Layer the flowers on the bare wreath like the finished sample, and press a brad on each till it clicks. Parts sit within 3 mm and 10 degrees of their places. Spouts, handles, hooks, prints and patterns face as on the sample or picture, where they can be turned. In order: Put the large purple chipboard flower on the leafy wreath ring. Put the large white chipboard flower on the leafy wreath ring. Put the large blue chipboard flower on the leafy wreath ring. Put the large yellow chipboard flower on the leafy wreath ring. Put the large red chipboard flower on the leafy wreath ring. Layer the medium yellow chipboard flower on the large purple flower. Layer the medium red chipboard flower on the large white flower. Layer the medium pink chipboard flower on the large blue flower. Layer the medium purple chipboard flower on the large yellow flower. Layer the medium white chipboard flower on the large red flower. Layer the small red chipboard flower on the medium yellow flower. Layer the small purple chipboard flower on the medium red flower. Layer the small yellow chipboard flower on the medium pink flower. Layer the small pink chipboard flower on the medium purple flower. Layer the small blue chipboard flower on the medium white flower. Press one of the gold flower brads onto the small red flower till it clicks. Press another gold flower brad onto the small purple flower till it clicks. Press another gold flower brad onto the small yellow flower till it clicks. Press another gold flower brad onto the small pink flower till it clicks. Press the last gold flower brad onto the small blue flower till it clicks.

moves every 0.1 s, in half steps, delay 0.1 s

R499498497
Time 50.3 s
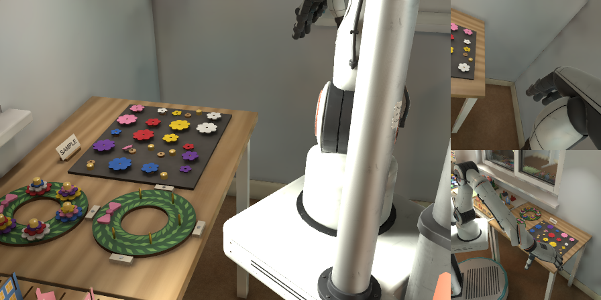C531 R563611580500600500432500573136t521485675i530648677m506649678r482650673l460647646e563511466

B499495500
B495483500
B491468500
R506500501 B487456500
B485450499
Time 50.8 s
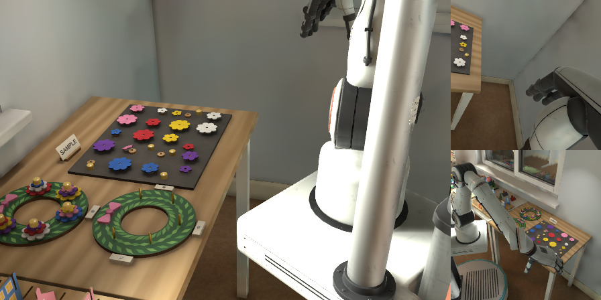C531 R571611584500600500432500573136t521485675i530648677m506649678r482650673l460647646e569511469

B485450499
B488458500
B492471500
B496486500
hold
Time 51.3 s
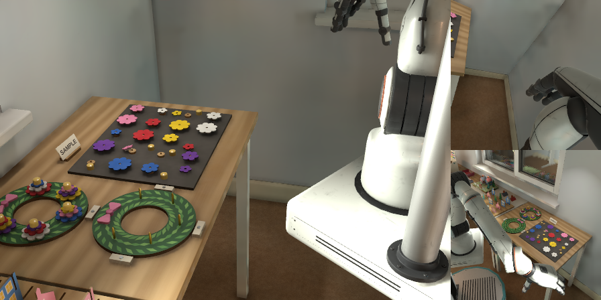C531 R592611594499600499432500573136t521484675i530648677m506649678r482650673l460647646e591511480

hold
hold
hold
hold
hold
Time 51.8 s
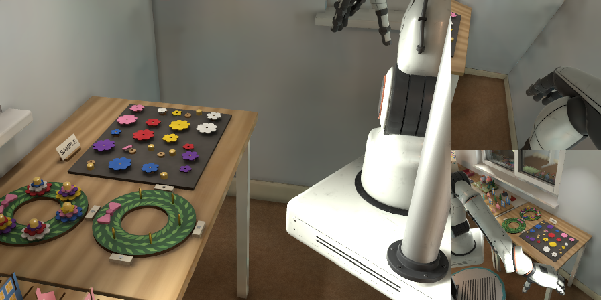C531 R592611594500600499432500573136t521484675i530648677m506649678r482650673l460647646e591511480

hold
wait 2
Re499506497
Re499512495
R499496497e499516495
Re499518495
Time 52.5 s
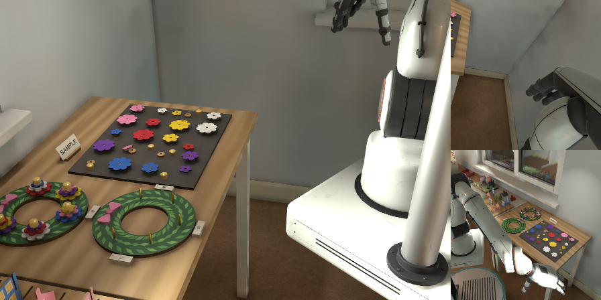C531 R592611594500600500432500573136t521484675i530648677m506649678r482650673l460647646e591512480

Re497522494
Re498526492
Re498528492
Re498532492
Re498534492
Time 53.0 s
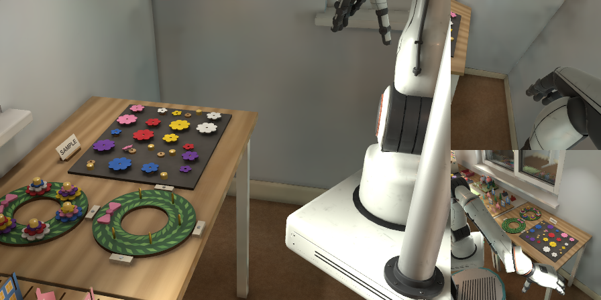C531 R592611594500600500432500573136t521484675i530648677m506649678r482650673l460647646e591518478

Re498536492
Re498538492
Re499540495
Re499540495
Re499538495
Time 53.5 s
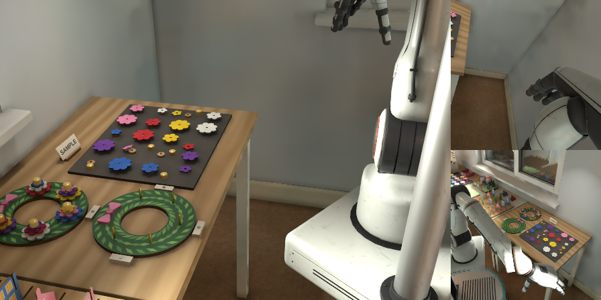C531 R592611594500600500432500573136t521484675i530648677m506649678r482650673l460647646e590528476

Re498538496
Re499540497
Re499540497
Re499540497
Re499540497
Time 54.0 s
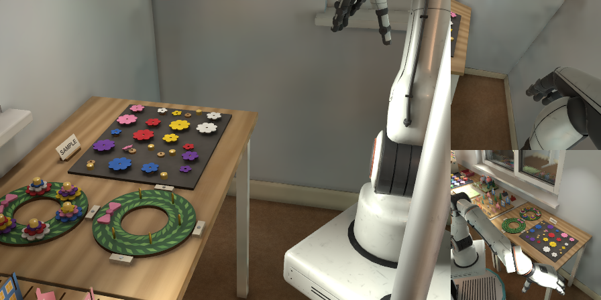C531 R592611594500600500432500573136t521484675i530648677m506649678r482650673l460647646e590539474

Re500540500
Re500542500
R499500497e500542500
Re501536503
Re501528503
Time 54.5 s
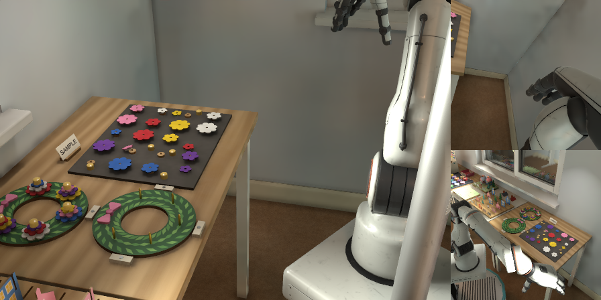C531 R592611594500600500432500573136t521484675i530648677m506649678r482650673l460647646e590550474

Re501522503
Re501518503
hold
Re500510500
hold
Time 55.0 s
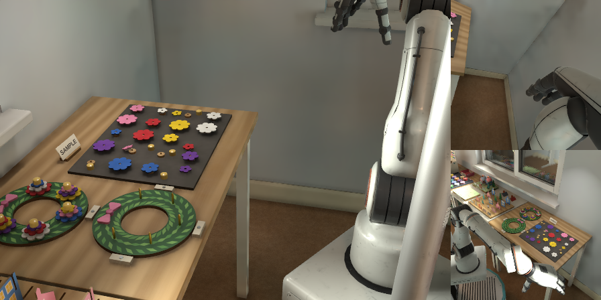C531 R592611594500600500432500573136t521484675i530648677m506649678r482650673l460647646e590555474

hold
hold
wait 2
Ri499500500m500495500
Ri496500500m500466495r500478502l501493503
Ri494500500m501428470r500439488l503462509
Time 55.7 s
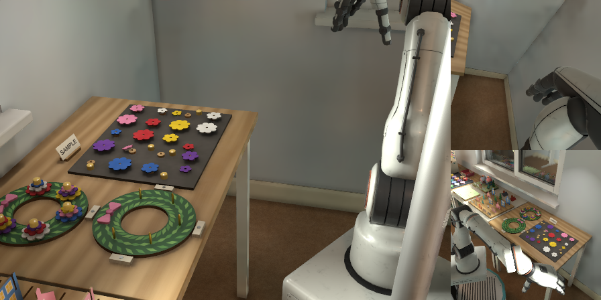C531 R592611594500600500432500573136t521485675i529649677m506646678r482649673l460647646e590556475

Ri493500499m502427443r503413448l509419487
Rm503455440r504434425l509418448
Rm502483464r503472442l506452435
Rm501496487l502490458
Rm500498492l500502482
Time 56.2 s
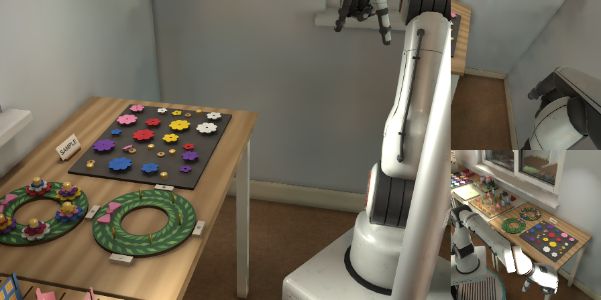C531 R592611594500600500432500573098t521484675i522643678m509563612r486556601l470553595e590556474

Rt500501500i499500500r500501494l500502493
R493502496t500507501i500495500
R483502493t500512501i500490500
R466504487t500516501i500489500
R449508480t500513500i500489499
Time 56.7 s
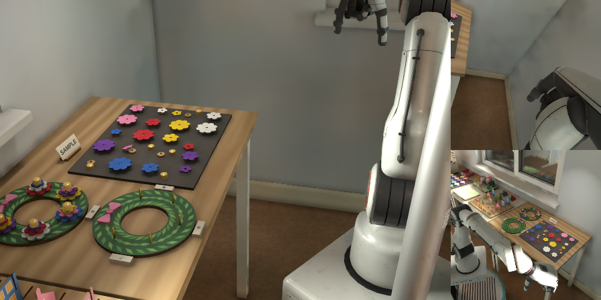C531 R589612593500600500432500573083t522494676i521635678m508562606r486557594l469556585e589556474

R428514472t500513500i500489500
R411516466500498500500t500513500i500488500
R399518462500496500500t500513500i500494500
R399518462502496501500t500504500i500495500
R399518462502496501500t500503500i500496500
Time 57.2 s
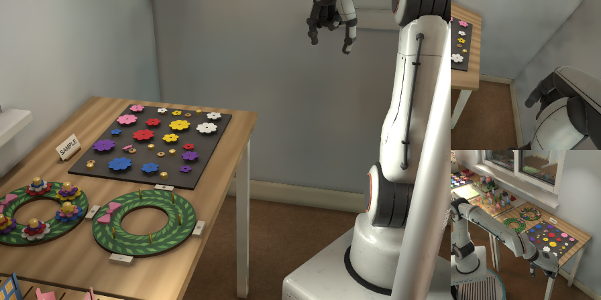C531 R567616586500600499431501572054t522515677i521619678m508562605r486557594l469556585e584553464

R401518463500496500500
R399520462499496502500t500510500i501490500m500500497r500500497l501500498
R399520462501494503500t500502500i500499500m501500500r501500500l501500500
R399520462m500500501r500500501
R399520462502496501500
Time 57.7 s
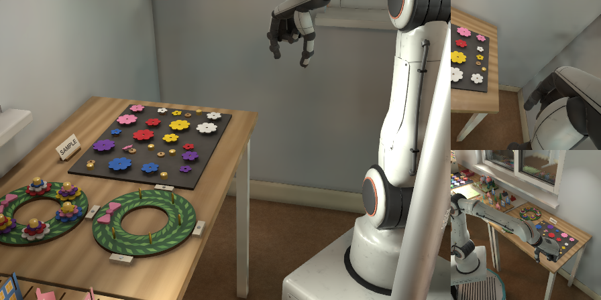C531 R539622576500600500428501569046t522520677i522612678m509562604r486557593l470556584e580551455

R399520462501496503500
R401520463501496503500
R401520463499496502500
R401520463501496503500
R398522464501496503500
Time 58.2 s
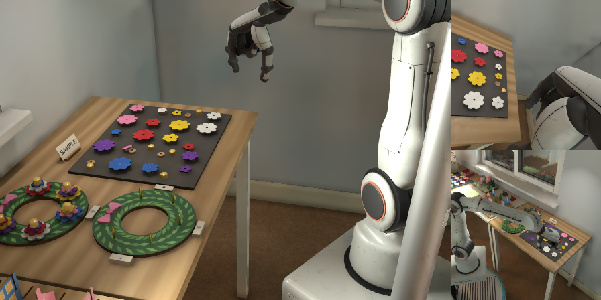C531 R512628566501600499426501567050t522518677i521615678m508562606r486557594l470556585e578551453

R401522463501496503500
R399524462501496503500
R401522463501496503500
R398522464501494503500
R400522465
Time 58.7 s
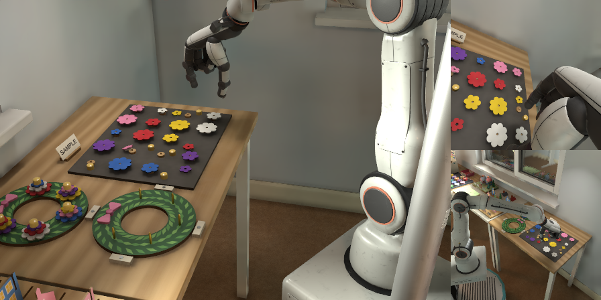C531 R484635556501600500423501564050t522518677i521615678m508562606r486557594l470556585e573552456

R403524464501496503500
R401526463499496502500
R400526465499496502500
R402524466501496503500
R401526463501496503500
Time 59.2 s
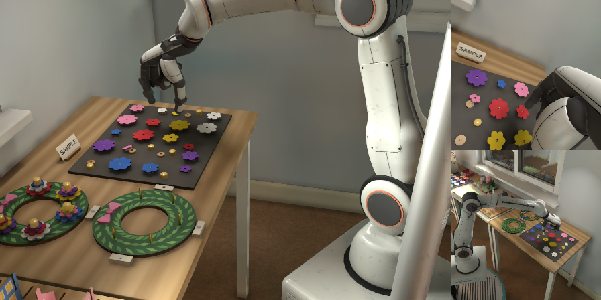C531 R457642547501600499421501561050t522518677i521615678m508562606r486557594l470556585e562555462

R401528463501496503500
R402530466501496503500
R405532468501496503500
R415532471
R427532474501498503500
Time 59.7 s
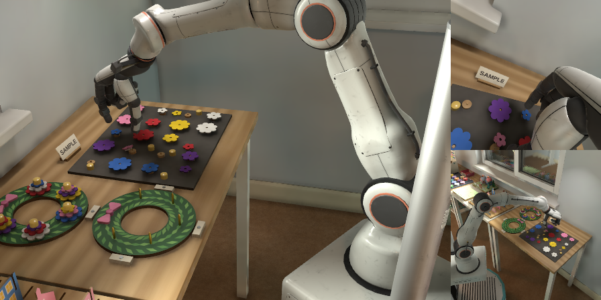C531 R430650537502600500418502558050t522518677i521615678m508562606r486557594l470556585e546561468

R450530482
R470526492
R489514498
hold
hold
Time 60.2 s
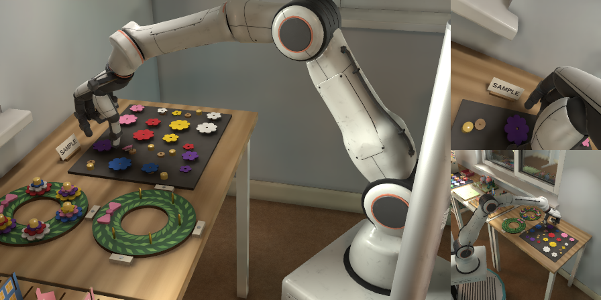C531 R419657533501600500418501557050t522518677i521615678m508562606r486557594l470556585e536567469

hold
hold
R502498501
hold
R503496502
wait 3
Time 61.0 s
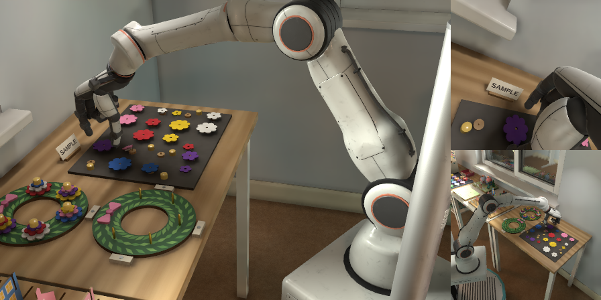C531 R419657534501600500418500557050t522518677i521615678m508562606r486557594l470556585e537567469

R503508499t500505500i500496500
R504520498i500495500
R504526498499498502500t500505500i500495500
R503522499t500504500i500495500
Rt500504500i500495500
R503502499t500504500i500495500
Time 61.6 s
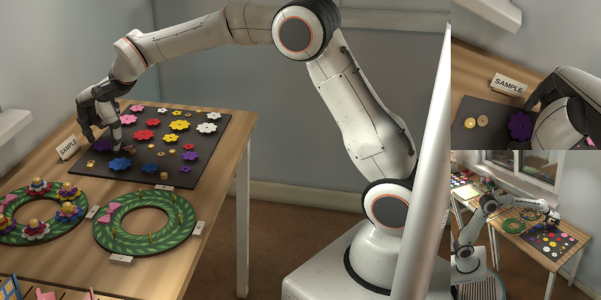C531 R420662534500600500417500557041t522523677i522609678m508562606r486557594l470556585e536567470

Rt500504500i500495500
Rt500505500i500495500
Ri500495500
Rt500505500i500495500
R503498499t499500500i500498500
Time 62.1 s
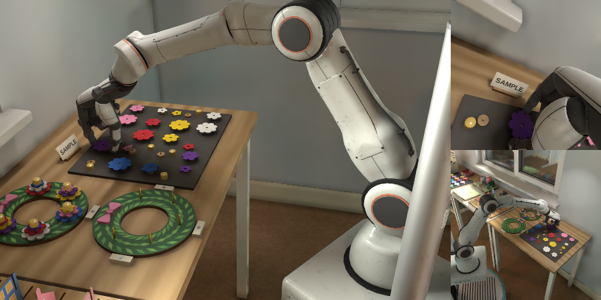C531 R420662533500600500418500557033t522528677i522604678m508562606r486557594l470556585e536567470

Rt500503499i500496499m500500498r500500498l500500499
R502498501m500500496r500500496l500500497
R502496501t501504499i500495499m500500495r500500496l500500496
R502494501m500500496r500501496
R503492499m500500497r500501497l501501497
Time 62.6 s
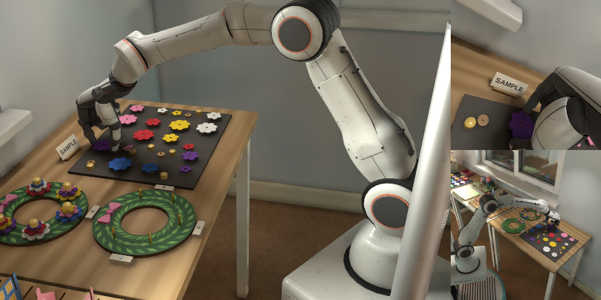C531 R420662534500600500418500557032t521529676i522603678m509562602r486557591l470556582e536567470

R503484499t500504500
R504476498
R506466485
R510458467
R519456439
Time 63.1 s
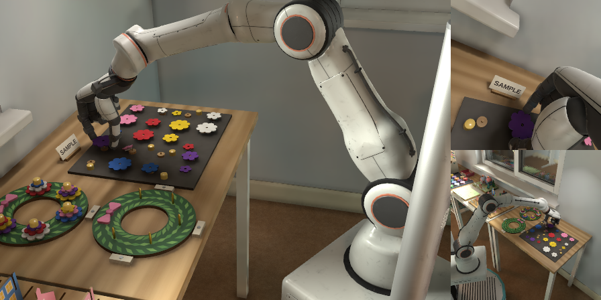C531 R420658532500600499418500557032t522529677i521602678m509562599r486558588l470557579e538566469

R526462416500498500500
R529472403500496500500
R532480398501494498500
R532484394
R530488397498496499500
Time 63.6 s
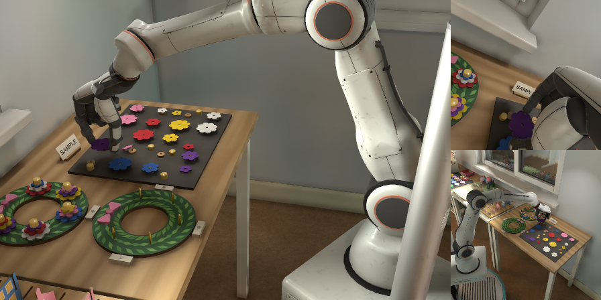C531 R426649510499600501416499555032t522529677i521602678m509562599r486558588l470557579e550557457

R531492395497496498500
R533494396497496498500
R531496395498496499500
R532498394498494499500
R530502393
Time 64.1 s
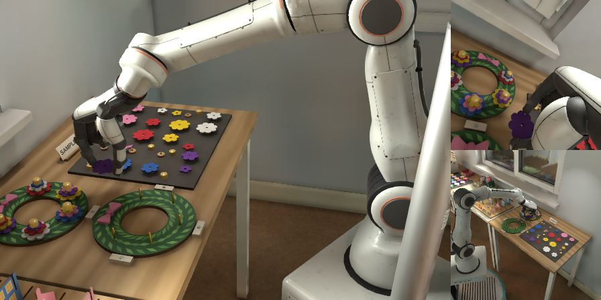C531 R434647482499600501415499552032t522529677i521602678m509562599r486558588l470557579e563553448

R531506395498496499500
R528508408499496497500
R524510424497496498500
R515514446
R510516467498498499500
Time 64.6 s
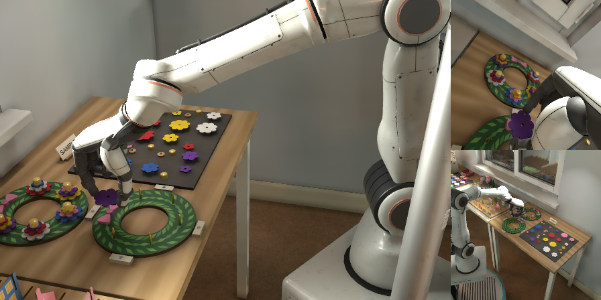C531 R441649456499600501413499549032t522529677i521602678m509562599r486558588l470557579e571551444

R505510484
hold
hold
R502498501
R503498499
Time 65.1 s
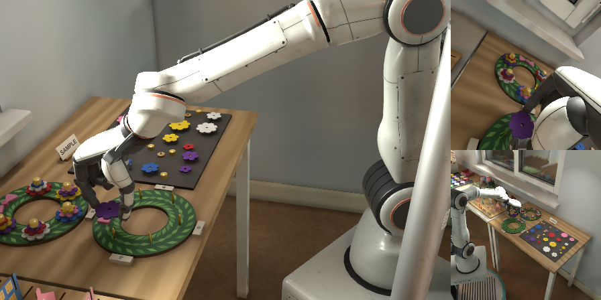C531 R442651451499600500412499548032t522529677i521602678m509562599r486558588l470557579e571551444

R505500491
R508502482
R509506477
R508508482
R507510488
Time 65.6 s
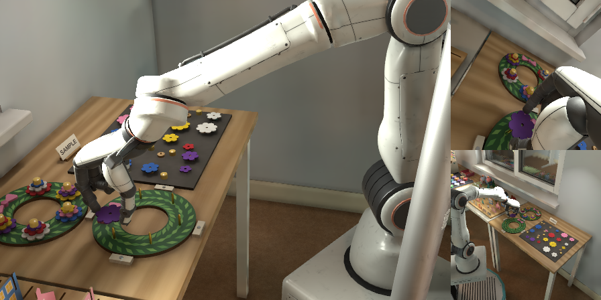C531 R443652448499600500412499548032t522529677i521602678m509562599r486558588l470557579e572551444

R504510493
R502514497498500499500
R500516500
R502514501
R502512501
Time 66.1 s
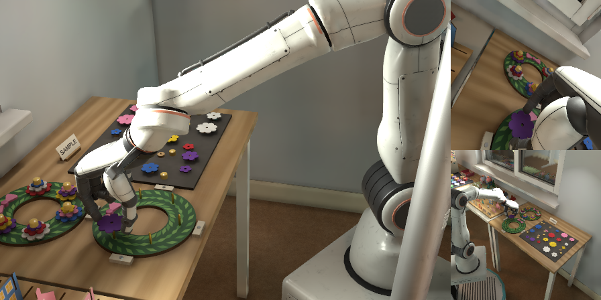C531 R444656446500600500412500548032t522529677i521602678m509562599r486558588l470557579e571551443

R502514501
R502518501
R502516501
R502512501
R502510501
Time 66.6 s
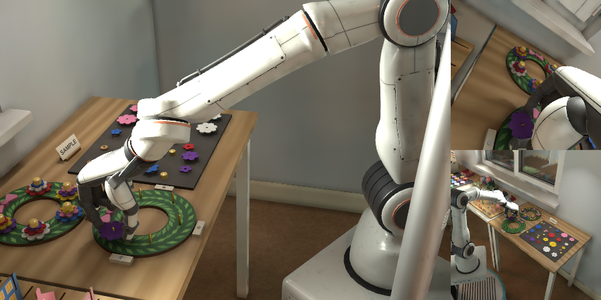C531 R444660446500600500412500548032t522529677i521602678m509562599r486558588l470557579e569551443

R502510501
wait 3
Rt500502500i500498500
Rt499500500i500499500
Rt500499500i500501500
Rt500498500i500502500
Rt500497500i500503500
